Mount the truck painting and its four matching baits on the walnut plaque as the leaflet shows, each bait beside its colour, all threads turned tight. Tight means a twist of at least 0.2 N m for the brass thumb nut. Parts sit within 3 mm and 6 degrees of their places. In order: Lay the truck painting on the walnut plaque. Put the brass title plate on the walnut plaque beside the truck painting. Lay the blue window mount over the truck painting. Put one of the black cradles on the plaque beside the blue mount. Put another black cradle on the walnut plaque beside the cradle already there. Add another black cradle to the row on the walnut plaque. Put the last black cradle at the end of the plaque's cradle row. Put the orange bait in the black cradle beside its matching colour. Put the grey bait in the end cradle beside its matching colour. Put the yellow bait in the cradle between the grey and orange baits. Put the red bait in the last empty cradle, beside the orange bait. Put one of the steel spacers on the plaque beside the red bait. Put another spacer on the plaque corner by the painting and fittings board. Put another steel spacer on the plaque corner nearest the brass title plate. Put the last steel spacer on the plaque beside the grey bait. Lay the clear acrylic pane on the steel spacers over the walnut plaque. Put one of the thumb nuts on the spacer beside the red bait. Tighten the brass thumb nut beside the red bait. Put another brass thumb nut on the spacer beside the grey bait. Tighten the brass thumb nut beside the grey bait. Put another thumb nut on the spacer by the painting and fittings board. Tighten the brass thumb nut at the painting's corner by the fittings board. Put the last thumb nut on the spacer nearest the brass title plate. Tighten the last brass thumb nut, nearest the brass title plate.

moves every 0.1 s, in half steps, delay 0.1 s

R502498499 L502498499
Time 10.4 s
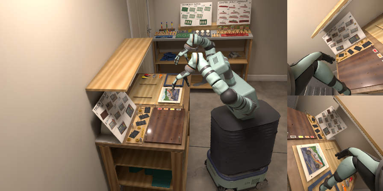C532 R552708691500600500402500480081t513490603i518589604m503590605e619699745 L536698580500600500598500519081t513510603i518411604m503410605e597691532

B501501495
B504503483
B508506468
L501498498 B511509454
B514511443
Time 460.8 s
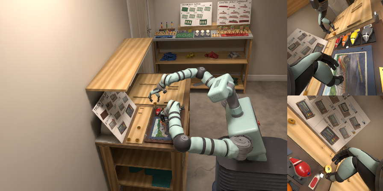C532 R492752629500600501403500525035t512515605i520563605m505563605e582715654 L508758571500600500562500421027t512481604i520441604m505442604e525722478

R489488480 L502508494
R478488460500498500500 L504502493
R466496438 L505496491
R458504422500498500500 L510490488i500501500
R455510410 L515486483
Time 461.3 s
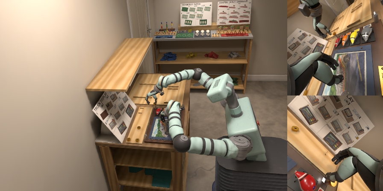C532 R484752616501600500403501524035t512515605i520563605m505563605e573714646 L509757569500600500562500421025t513478604i520440605m505441605e525721477

R454514406499498502500 L518486480t500504501i500500501m500498501
R455516410 L518488480
R472512444501498502500 L512492489
Lt500501500
R502500501 L504498501
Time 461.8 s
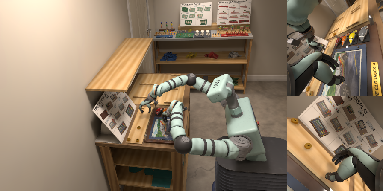C532 R475755599500600501403500523035t512515605i520563605m505563605e562715633 L512755566500600500562500421030t513482605i520440606m505439606e526719473

hold
hold
R499498489 L503498497
R492498477 L506498493
R476504452498498499500 L509498490
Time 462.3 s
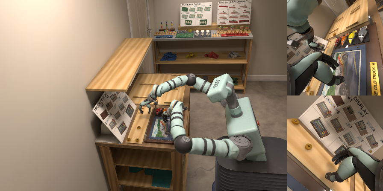C532 R474755597500600501403500523035t512515605i520563605m505563605e560715632 L513755565500600500562500422030t513482605i520440606m505439606e526719473

R464512429 L512500487
R462518427500498500500 L513500485
R467518434 L513500485
R474516447 L509502490
R481516457501498502500 L505506495
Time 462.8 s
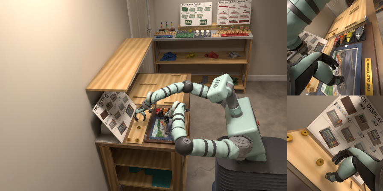C532 R464759579501600500402501521035t512515605i520563605m505563605e551720613 L515756562500600500562500421030t513482605i520440606m505439606e527718469

R487518471 L505508497
R494518484 L504506499
R500510494 L504502501
hold
hold
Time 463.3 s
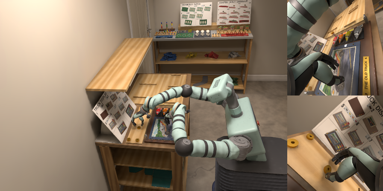C532 R461763575500600501402500520035t512515605i520563605m505563605e549723608 L516758562500600500562500421030t513482605i520440606m505439606e527719469

L502498499
hold
hold
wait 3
R506494500 L503496503
R508494500
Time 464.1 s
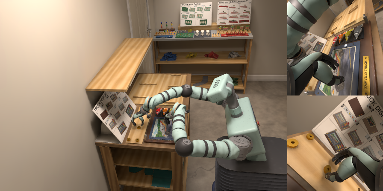C532 R462763575500600501402500520035t512515605i520563605m505563605e550723609 L516758562500600500562500421030t513482605i520440606m505439606e527719469

R506496502 L502498501
hold
hold
R504500501
R502512501498500501500
R501524502
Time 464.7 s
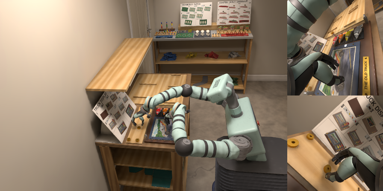C532 R462763575500600500402500520035t512515605i520563605m505563605e550723609 L516758562500600500562500421030t513482605i520440606m505439606e527719469

R501526502
R504522501
R504510499
hold
hold
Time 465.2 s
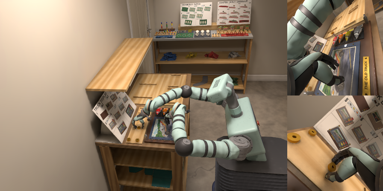C532 R462769575500600500402500520035t512515605i520563605m505563605e549726610 L516758562500600500562500421030t513482605i520440606m505439606e527719469

Rt500503500i500497500m500497500
Rt500505500i500495500m500495500
Rt500505500i500495500m500495500
Rt500505500i500495500m500495500
Rt500505500i500495500m500495500
Rt500505500i500495500m500495500
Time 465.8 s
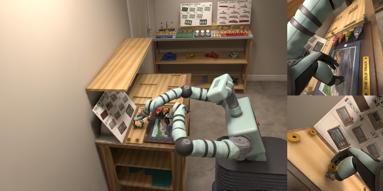C532 R462769575500600500402500520024t513521605i520557605m505557605e549726610 L516758562500600500562500421030t513482605i520440606m505439606e527719469

Rt500505500i500495500m500494500
Rt500500499m500500499
Rt501507498i500497499m500497498
Rt501514496i499495498m500494497
R504496501t502520494i499493497m500491497
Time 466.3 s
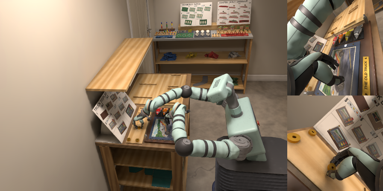C532 R462769575500600500402500520018t513523604i520553606m505554605e549726610 L516758562500600500562500421030t513482605i520440606m505439606e527719469

R504484501t501515496i499494498m500493498
R506466502i499493498m500492497
R512448503e505476495
R521434508500496500500
R542430520500492500500
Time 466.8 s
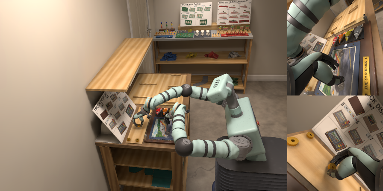C532 R463761576500600499402500520017t513524604i520553605m506554605e551720612 L515758562500600500562500421030t513482605i520440606m505439606e527719469

R565436533501490498500t501516495m499491497
R582456542501486498500t501517494i499492497m499491496
R591476546501484498500
R594488550501484498500
R594492550499482498500i498493498
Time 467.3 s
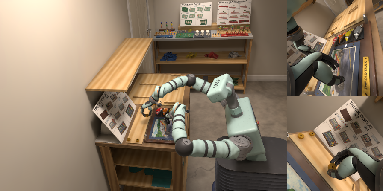C532 R482749586499600500400499508016t513524604i520552605m505554605e565713636 L516758562500600500562500421030t513482605i520440606m505439606e527719469

R595494548499482498500
R595494548501484496500e572498568
R595494548501484496500e576498561
R593492547501482496500
R593492547499482496500
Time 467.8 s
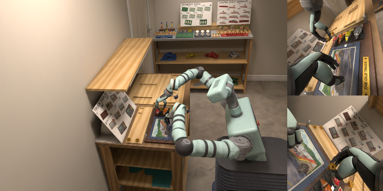C532 R508748600499600500400499491016t513525604i520553605m505554605e587712656 L516758562500600500562500421030t513482605i520440606m505439606e527719469

R595494548499484496500
R591494545501484498500
R584494542501484498500
R575496538501486496500
R566498531501488496500
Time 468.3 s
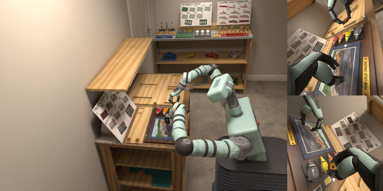C532 R532747612499600500403499476016t513525604i520553605m505554605e613716666 L516758562500600500562500421030t513482605i520440606m505439606e527719469

R555502526501490498500
R544506521501492498500
R530510513
R519510507501498498500
R510506503
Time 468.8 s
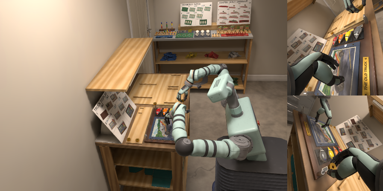C532 R544750618500600501405500469016t513525604i520553605m505554605e627718667 L516758562500600500562500421030t513482605i520440606m505439606e527719469

hold
hold
hold
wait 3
R499496496
hold
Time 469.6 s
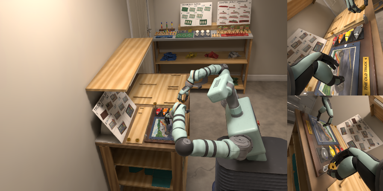C532 R545750619500600501405500469016t513525604i520553605m505554605e627718667 L516758562500600500562500421030t513482605i520440606m505439606e527719469

R501496496
hold
hold
R501502496
R502508494498498499500
R501510496
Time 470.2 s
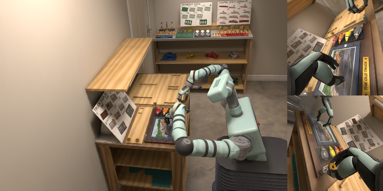C532 R544751618500600500405500469016t513525604i520553605m505554605e627718667 L516758562500600500562500421030t513482605i520440606m505439606e527719469

R502510499
R503512497
R503512497
R501510498t500516495i499492497
R501506498
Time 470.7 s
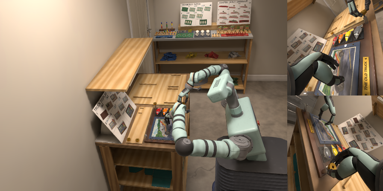C532 R545755618500600500405500468016t513525604i520553605m505554605e627719667 L516758562500600500562500421030t513482605i520440606m505439606e527719469

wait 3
Rt501513497i499494499m500493498
Rt500504499i500498499m500498499
Rt500499500i500501500m500501500
Rt500499500i500501500m500501500
Rt500498500i500502500m500502500
Rt500498500i500502500m500502500
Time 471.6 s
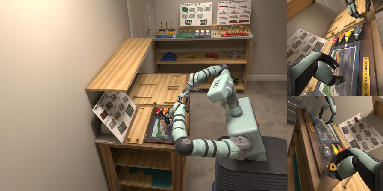C532 R544756618501600500405500468022t512522604i520555605m505557605e627719667 L516758562500600500562500421030t513482605i520440606m505439606e527719469

Rt500496500i500505500m500504500
Rt501496500m500504500
Ri500504500
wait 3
Rm501500500
hold
hold
L502500499
L502506499
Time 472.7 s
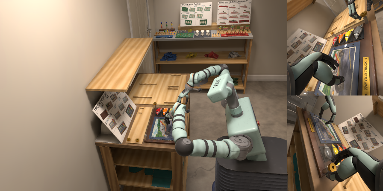C532 R544756618501600500405500468030t513518604i520560605m506561605e627719667 L516758562500600500562500421030t513482605i520440606m505439606e527719469

L502510499
L501514498i500499500m501500500
L501516498
hold
Lm500499500
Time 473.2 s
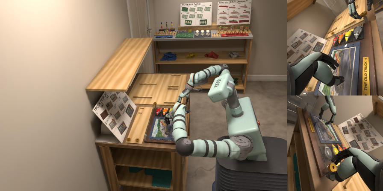C532 R545756618500600500405500468030t513518604i520560605m506561605e627719667 L516758562500600500562500422030t513482604i520440605m506440605e527720469

Li501499500
hold
R510498493
R530500482501502502500 L501518498
R526500489
R501498513
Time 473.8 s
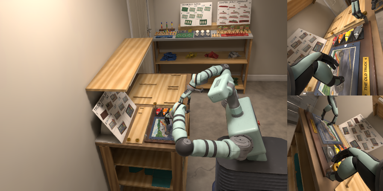C532 R549757616499600500405499469033t513518604i520560605m506566606e630719667 L516758562500600500562500422030t513482604i520439605m506439605e527720469

R487498532m499494498 L501516498
R492498543m498492498 Lt500501501
R484498529m498491498
R457498496i498493500
R460498474i499493499m501500500
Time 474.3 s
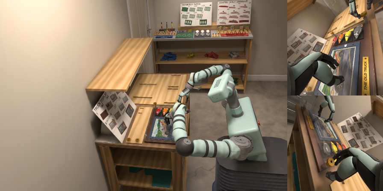C532 R542757621500600500405500469030t513518604i520562605m505558604e627719667 L516758562500600500562500422030t512481604i520439605m505439605e527720469

R491498473i500498500m501502501
R509498476t501503500m501503501
R502498471t504505500i500501500 Lm500499501
R513496475t505506500i500501500m500501500
R545498488t506509499 Li499499501
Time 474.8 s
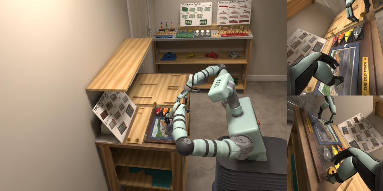C532 R543757615499600500405500469032t512515605i520560605m506561605e623719667 L516758562500600500562500421030t512482605i520440605m505439605e527720469

R545498509t503505499
R509496526t500501500
R488498536t499498500 Lt502502501i499499500
R491500545m498494498
R484498529t499499500m498493498
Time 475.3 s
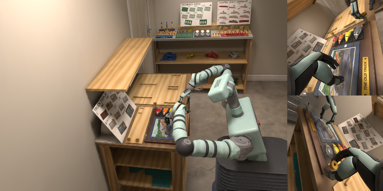C532 R547757621499600500405499469034t514519604i522567606m506563606e632719667 L516758562500600501562500421030t513481605i519439606m506439605e527720469

R458498494i498493499
R460498474t499500500i499493499m500499500 L501518498t501503500i501500500
R491498473i500498500m501501501
R510498474 Lt501502500m500499500
R502498470t504504500i500501500 Li501499500
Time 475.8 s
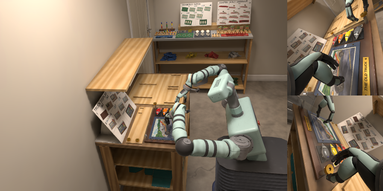C532 R542757618500600500405500469033t508514604i520560605m505560605e624719667 L516758562500600500562500422030t512483604i520440605m505440605e527720469

R511498474t506505500i500501500 Lm500498500
R544498490t506509500
R547498509t503506500
R511496526t500501500
R488498536t499499500 L501516498m500499501
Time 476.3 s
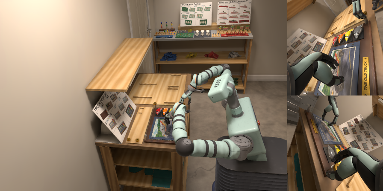C532 R548757617499600500405499469031t514520604i520560605m507566606e630719667 L516758562500600500562500422030t513481604i520438605m505438605e527720469

R491500545m498494498 Li500501500
R484498529t499499500m498493498
R458498494t499499500i498493500
R460500472i498493499m500499500 Lm500500501
R491500473i500498500m501501501 Li500501500
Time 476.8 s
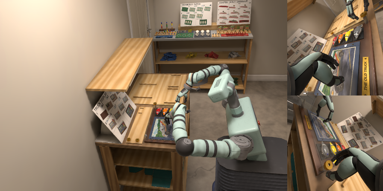C532 R541757620500600500405500469031t511516605i520560605m505559605e624719668 L516758562500600500562500421030t513482604i520440605m505440605e527720469

R509498476 L501518496t501502501
R502498470t504504500i500501500
R513498475t506505500i500501500 L501516496m501498501
R544498490t506508500
R545498509 L501518498t501502501
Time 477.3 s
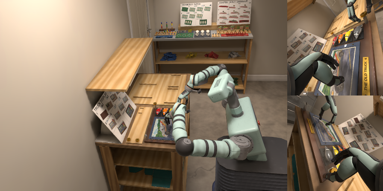C532 R546757615499600500405500469030t513518605i520560605m506561606e627719667 L516758562500600500562500421030t513482604i520440605m506440605e527720469

R510496524t500501500 Li499499501
R488498536t499499500 L501516498i500499500
R491500545m498494498e512510501 L501518498
R484500529t499499500m498493498
R458500494i498493500m499496499 Lm499499501
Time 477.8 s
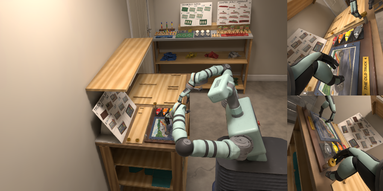C532 R545757622499600500405499469032t513518605i521565606m505560605e631720667 L516758562500600500562500422030t513481605i520439605m506439605e527720469

R460498472i499493499m501500500 Lt500504501
R491498473i500498500 L499516498
R510496474
R502496470t504504499i500501500m500501500 L501516496
R511498474t505505499i500501500
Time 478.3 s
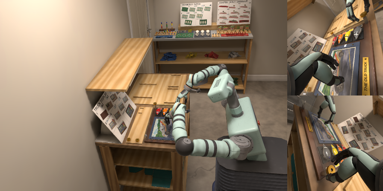C532 R542757616499600500405500469035t510512605i520560605m506560605e623719667 L516758562500600499562500421030t512482605i520439605m505440605e527720469

R544498490t505508499 Lt502503500
R545498509t502505500
R510498524t500501500 Lm500498500
R488498534t499499501
R491498545m499494499
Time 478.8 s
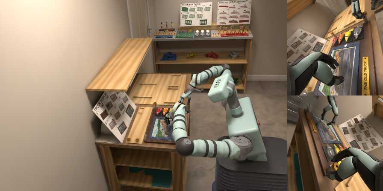C532 R547757619499600500405499469032t514519604i520561605m506566606e630720667 L516758562500600500562500421030t513481604i520439605m505439605e527720469

R484498529t499499500m499493499 L501518498
R458500494i498493500
R460500474i499494499m500499500 L501516498i500501501
R491498473i500498499m500501500 Lm501499501
R510496474
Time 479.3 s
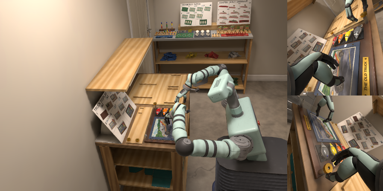C532 R541757619500600500405500469032t509515604i520559605m506560605e624719667 L516758562500600500562500421031t513483604i520441605m505439605e527720469

R502498470t504504500i500501500 Li500499500
R511498474t505506500 Li500498500
R544498490t505508500 L501518496
R547498509 Li500498500m500500501
R512498524t500501500 Lt501502501
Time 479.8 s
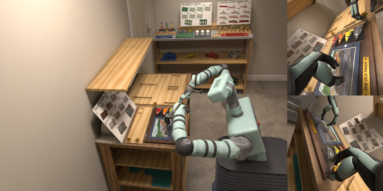C532 R548757616499600500405499469030t514519605i520560605m506564606e630719667 L516758562500600500562500421031t513482604i520440605m506438605e527720469

R488498536t499499500
R491500545m498494499 Lm499501501
R484500529m499492499 Li500501500m499501501
R458500494m499495499 Lm499501501
R458498473i499493500m500499500 Lm499502500
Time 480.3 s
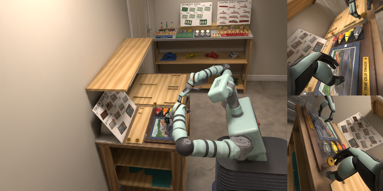C532 R543757621500600500405500469029t513518605i520562605m505559605e627719667 L516758562500600500562500421031t512482605i520439605m505439606e527720469

R489498472i500498500m500501500
R510498474
R502498470t504504500i500501500m500501500 L501516496
R493498473t505505500m500501500
Rt505508499 Lm501501501
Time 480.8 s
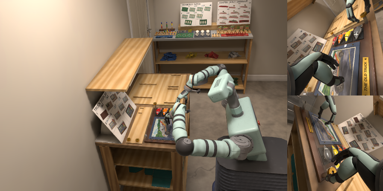C532 R541757615500600500405500469036t512512605i520560605m505560605e621719667 L516758562500600500562500421030t512482605i520439605m505440605e527720469

Rt504510499 L501518496t502502501
R499496498t502510499
Rt500509499
R501498498t499508499 Lm501500500
R529498502
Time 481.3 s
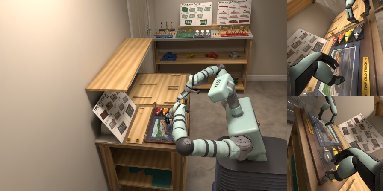C532 R541757614499600500405500469027t516520604i520560605m505561605e621719667 L516758562500600500562500422030t513482605i520440605m506440606e527720469

R556498508t497504499 Lt501502500
R536498519t498498500 Lm500499500
R496498528t498495501 L501516498
R487500540m499495499 L501516498m499500500
R492500543m499493499 L501516498
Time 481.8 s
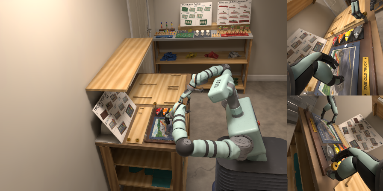C532 R547757620499600500405499469032t513520604i521564606m506565606e631719667 L516758562500600500562500421030t513482604i520439605m506439605e527720469

R475498516t500498500m499493499
R453500483i498492499m500498500
R469500470m500501500 Lt501503501
R503498474i500499500 Lm500499501
R510498474
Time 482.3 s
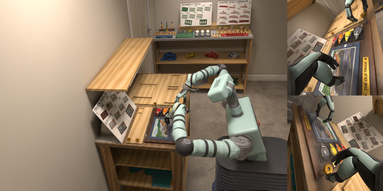C532 R541757618500600500405500469033t509514605i520560605m505560605e624719668 L516758562500600500562500421030t512483604i520440605m505440605e527720469

R502498471t505505500
R524498480t505507500 L501518496
R553498496t504509499
R535498516t501504500 Li500499501
R496498528t499500500
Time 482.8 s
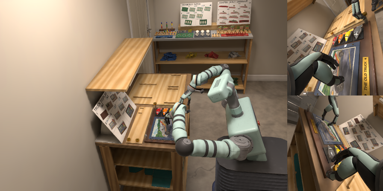C532 R549757616499600500405499469030t514520604i520560605m506565606e630719667 L516758562500600500562500421030t513481604i520439605m505439605e527720469

R487500540t499498500m500495499
R492500543m499493499
R475500516m499493499 L501518498i500499500
R453500483i498492499m500497499
R469498470m500501500 L499516498i500499499m501500500
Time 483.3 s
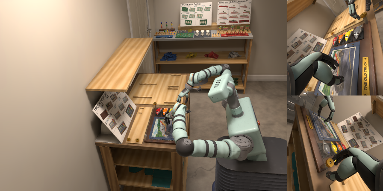C532 R541757620500600500405500469029t513518604i520561605m505559605e625719667 L516758562500600500562501421029t512482605i520440606m505439605e527720469

R503498476i500499500
R510498474i500501500
R502498470t505505500 Lm500498500
R524498480t505507500 L501516496
R552498498t504509500 Li500501501
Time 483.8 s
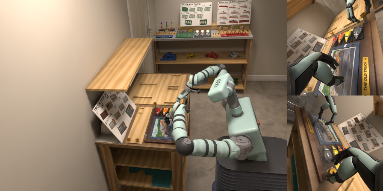C532 R544758615499600500405500469032t513516605i520561605m505561605e624719667 L516758562500600500562500421030t513482604i520439605m506439605e527720469

R535498516t501503500 Lm500499501
R498498529t499500500
R487500540t499498500m499495499 Li500501500
R492500543m499493499e510508501 L501518498
R475498516m499493499 Lt500504500
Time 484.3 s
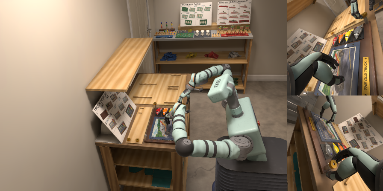C532 R546757622499600500405499469033t513519605i521567606m505562605e632720667 L516758562500600501562500421030t513482605i520439606m506439605e527720469

R453500483i499492500m500498500
R469500470m500501500 L501516498
R503498474i500499500 L501516496t501503501i500501500
R510496474
R502496471t505505500
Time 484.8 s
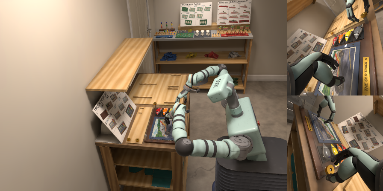C532 R542758617500600500405500469035t509513605i520560605m505561605e623719667 L516758562500600500562500422030t512483604i520440605m505440605e527720469

R524498480t506507500
R553498496t505509499
R535498516t501504499
R498498530t499500500 Lt501503501
R487500540 L501518498m499499500
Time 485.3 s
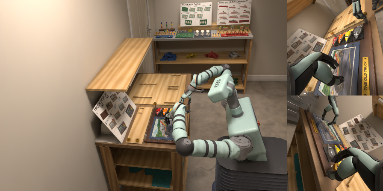C532 R547757618499600500405499469031t514520604i520560605m506566606e630719667 L516758562500600500562500421029t513481604i520440605m506439605e527720469

R492500542t499498500m499493498 Li500499500
R475498516m499493498 L501518498i500499500
R453498483i498492499m500498500
R469500470 Lm500500501
R503500476i500499500m500502501
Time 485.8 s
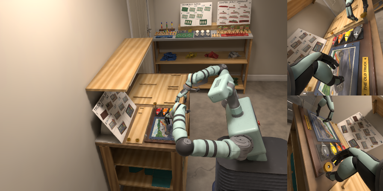C532 R541758619500600500405500469033t510514604i520560605m505560605e624719668 L516758562500600500562500421030t512482605i520440605m505439605e527720469

R510498474m500501500
R502498471t504506500i500501500
R524498482t505507500 Li501499500
R553498496t504509500 Lm501500500
R535498516t501503500
